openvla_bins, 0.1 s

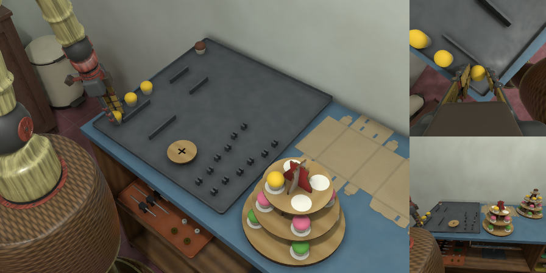R -292 -72 1525, 24 65 72, -1 74 -67, 40. Base. Camera 1899, -7 -67 -74

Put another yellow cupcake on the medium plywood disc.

128 125 124 128 128 128 76 128 128 128
